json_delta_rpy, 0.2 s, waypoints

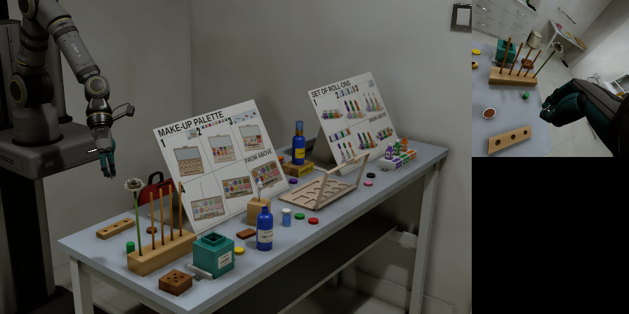R 477 -58 182, 9 9 -99, 69 -72 0, 5, tips 13 30 104, 18 46 105, 3 49 105. Base. Camera 1623 -951 739, -60 72 -34, 77 64 0

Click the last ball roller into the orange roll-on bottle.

{"arm": {"position": {"x": 26.4, "y": 20.9, "z": 62.3}, "rotation": {"roll": 5.2, "pitch": -5.5, "yaw": 6.3}, "grip": 0.00, "thumb": {"thumb_x": 1.0, "thumb_y": 7.6, "thumb_z": -2.1}, "index": {"index_x": -0.5, "index_y": -5.4, "index_z": -1.9}, "middle": {"middle_x": 0.2, "middle_y": -2.7, "middle_z": -1.0}}}
